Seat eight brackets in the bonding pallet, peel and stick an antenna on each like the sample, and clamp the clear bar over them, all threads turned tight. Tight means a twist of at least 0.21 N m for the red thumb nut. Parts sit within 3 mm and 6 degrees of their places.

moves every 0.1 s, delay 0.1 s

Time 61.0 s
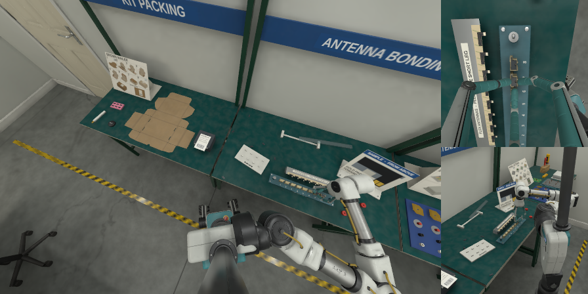C565 R647730277500600500421500438015t500486700i512507699m488507700e632662186

R469484529500515500500e515501525
R457489540500521500500e521499540
R449495548500525500500e524498549
R445498551500527500500e525495556
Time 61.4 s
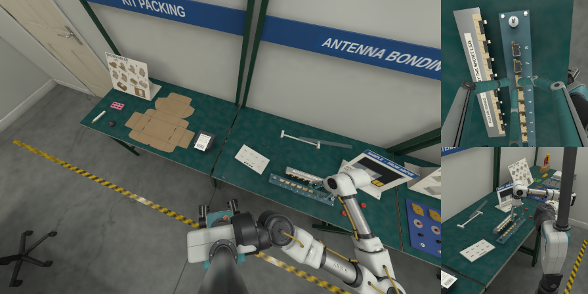C565 R640726284500600501414500449015t500486700i512507699m488507700e635662192

R443499553500528500500e524495562
R443498553500529500500e521494569
R442498553500529501500
R443498553500529501500
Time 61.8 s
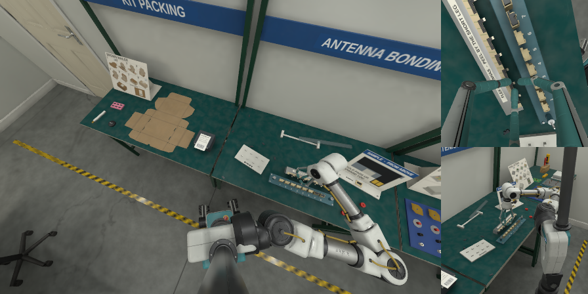C565 R623726301501600500403501476015t500486700i512507699m488507700e643660211

R442498553501529501500
R443499553501529500500
R442499553501529500500
R442499553501529501500
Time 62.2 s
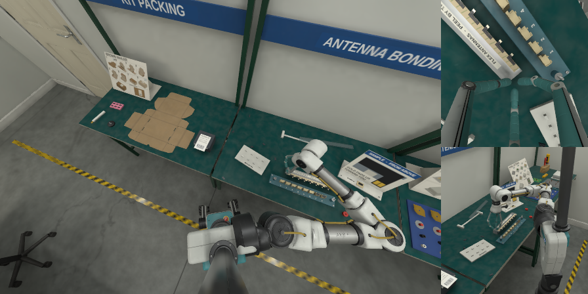C565 R606725316501600500400501507015t500486700i512507699m488507700e647655234

R442498552501529501500e488487579
R442498552501529501500e483486578
R443498552500529500500
R443499553501529500500
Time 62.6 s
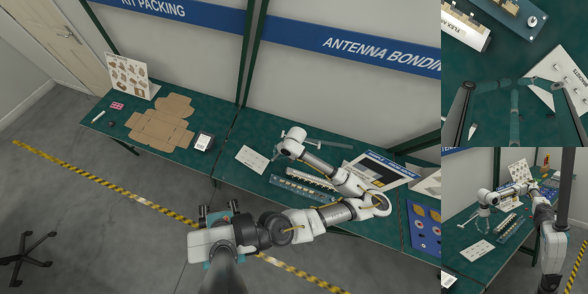C566 R588726333500600500407500537015t500486700i512507699m488507700e643653260

R443499553501529500500
R443498552501529500500
R442498552501529501500e460492564
R442498552501529501500e456492561
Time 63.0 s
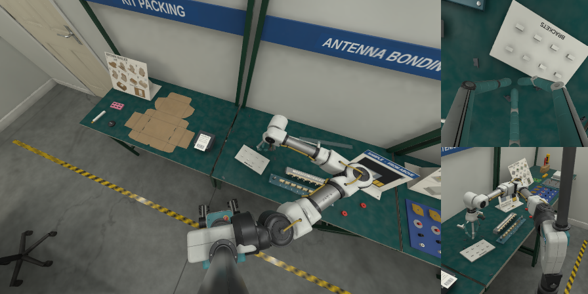C566 R571726350501600500423501564015t500486700i512507699m488507700e634649284

R443498553501529501500e452492558
R443498553501529500500
R443498552501529500500
R443499552501529500500
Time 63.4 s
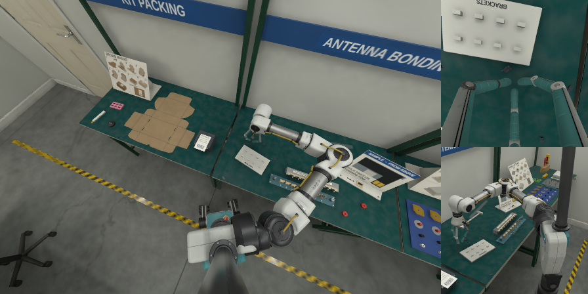C566 R553726367500600500447500585015t500486700i512507699m488507700e619646303

R444498551501528500500
R446499549501527500500e439500539
R455504540501522500500e446501531
R465509530501517500500
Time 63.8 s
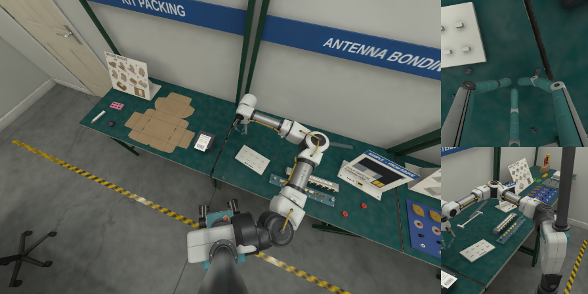C566 R536726383500600499475501597015t500486700i512507699m488507700e600646318

R479509518
hold
R496502503501502501500
hold
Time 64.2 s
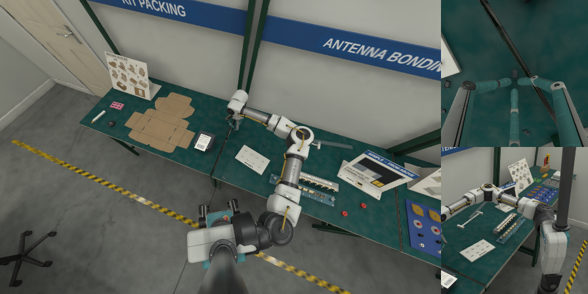C566 R528729391501600499489501599015t500486700i512507699m488507700e590647324

hold
hold
hold
R500498498
R500498497
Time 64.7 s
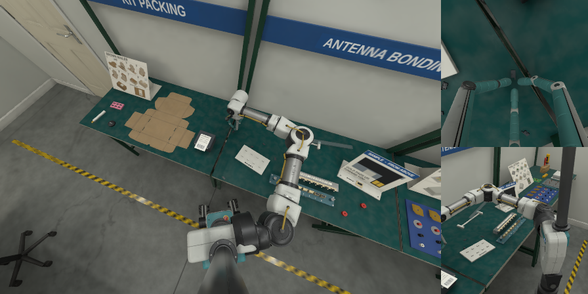C566 R528729392500600500490500600015t500486700i512507699m488507700e590647324

hold
hold
hold
R499507498
R500516498500501499500
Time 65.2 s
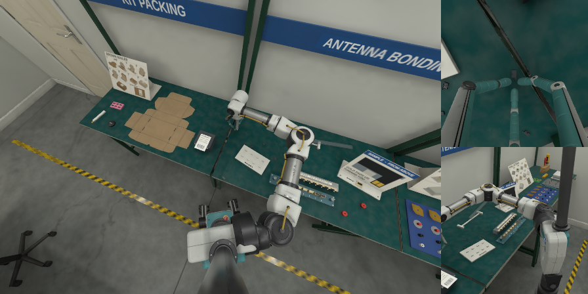C566 R528729391500600500490500600015t500486700i512507699m488507700e590647323

R500522497
R500521498
R499516498
R499512498
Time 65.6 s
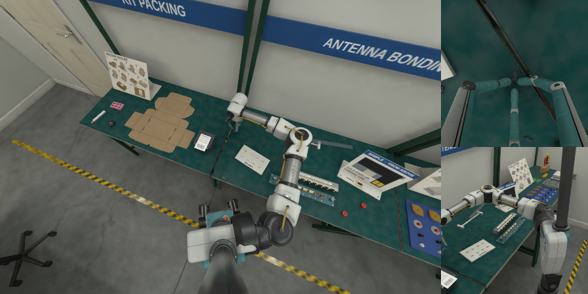C566 R528735391500600500491500600015t500486700i512507699m488507700e590650324

hold
hold
hold
Rt500503500i498499500m502498500
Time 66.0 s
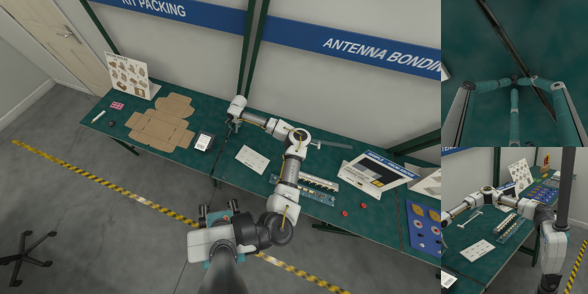C566 R528738391500600500491500600015t500486700i512507699m488507700e590652324

Rt500505500i496498500m504497500
Rt500505500m504498500
Rt500501500i499499500
Rt500503499i497498499m504498499
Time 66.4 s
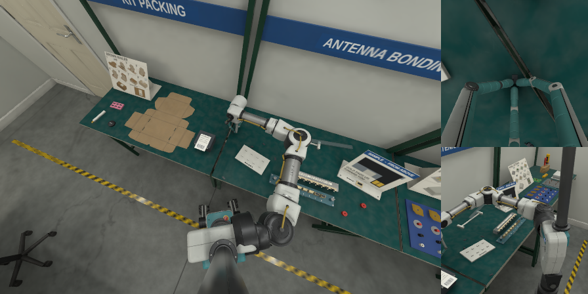C566 R528738391500600500491500600006t500491700i509505699m492505699e590652324

Ri497498499
hold
R500497499
R500496499
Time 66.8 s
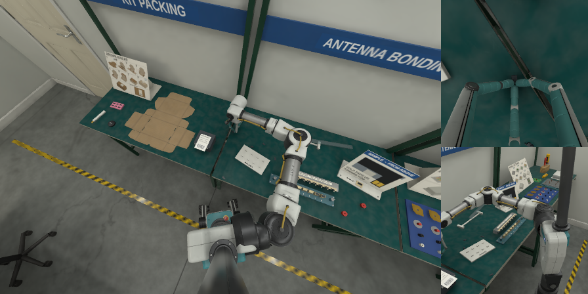C566 R528738391500600500491500600003t500492699i508505699m495503699e590652324

R499492499
R499489499
R499483499
R499481499
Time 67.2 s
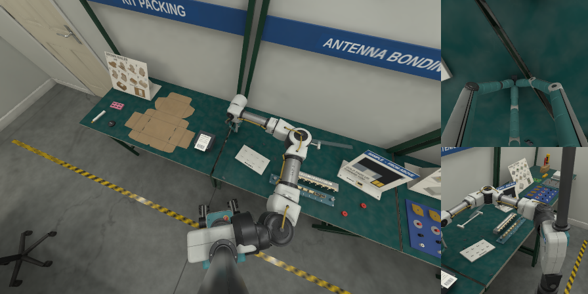C566 R528736391500600500491500600003t500492699i508505699m495503699e590651324

R499483499
hold
hold
hold
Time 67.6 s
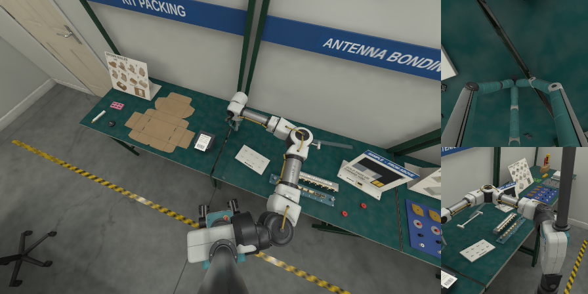C566 R528732391500600500491500600003t500492699i508505699m495503699e590649324

hold
R510498488500502500500e514497493
R521497477500505500500
R535496464501509500500
R544496455501512500500
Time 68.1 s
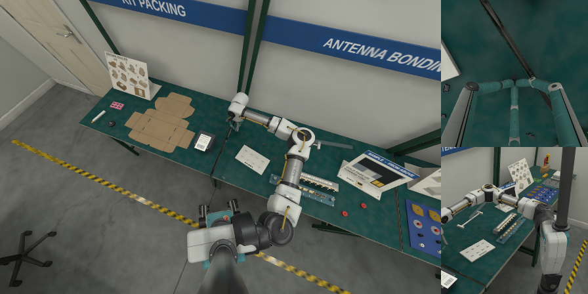C566 R530731388501600500493500600003t500492699i508505699m495503699e594648322

R550496450500513500500
R552496447499514500500e558499456
R553495446499514500500
R553495445499514500500
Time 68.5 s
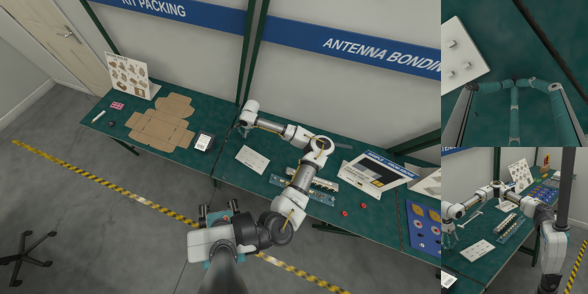C566 R545730375500600501506499600003t500492699i508505699m495503699e611648311

R552495445499514500500
R553496445499514500500
R552496446500514500500
R553495446500514500500
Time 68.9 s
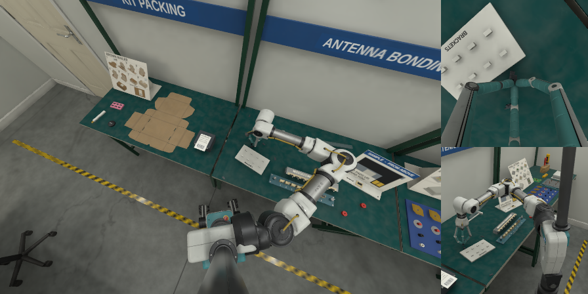C566 R561729358500600501521499598003t500492699i508505699m495503699e627649294

R553495446500514500500
R553495446499514500500
R552496446499514500500
R552496446499514499500
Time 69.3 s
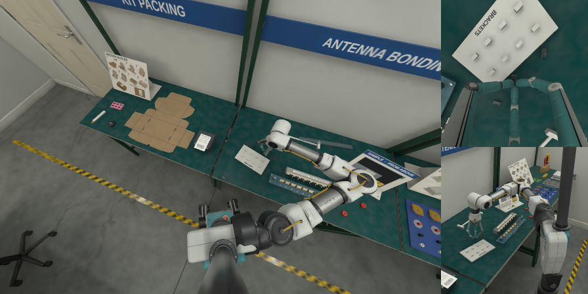C566 R578728342500600501536499593003t500492699i508505699m495503699e640651273

R552496445499514499500e518511421
R553495445499514499500
R553495446499514500500e508515418
R553495446500514500500e501515418
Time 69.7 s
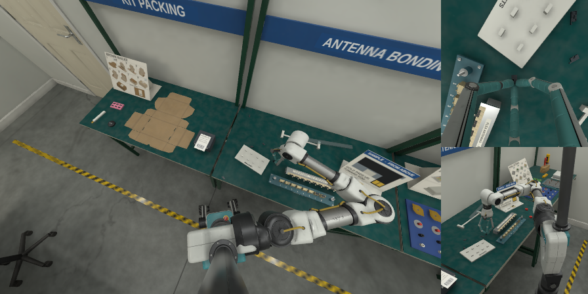C566 R595727325500600501549499587003t500492699i508505699m495503699e646654248

R552495446500514500500e496517418
R552496446500514500500e490515423
R552496446499514500500e486514426
R552496446499514500500e482512430
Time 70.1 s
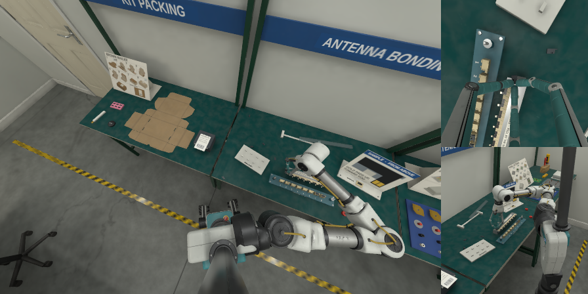C565 R611726309500600501562499579003t500492699i508505699m495503699e646659223

R553495446499514499500e479510432
R553495446500514499500e476507436
R551495448500513499500e476505445
R546497452499512499500e478496451
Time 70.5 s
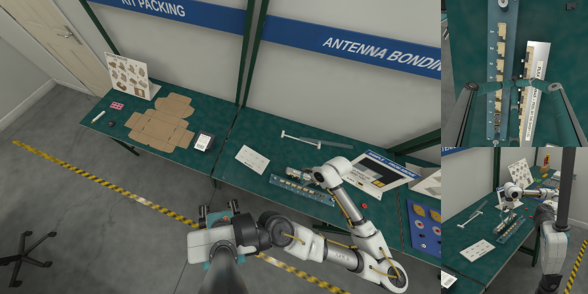C565 R628724292500600501573500568003t500492699i508505699m495503699e640662201

R535504463499509500500e484487466
R523512475499506500500e489486476
R512512487
R505508494500501499500
